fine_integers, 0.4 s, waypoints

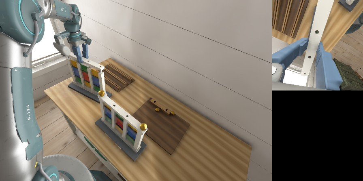R 519 388 1028, 1 0 -100, -99 -13 -1, 29. Base. Camera 141 -202 1500, 60 32 -73, 56 -82 11
51922,38826,102767,-23507,20729,-143,2862,0,0,0

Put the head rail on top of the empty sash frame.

51866,38832,101816,-23505,20738,-145,21,0,-2,0
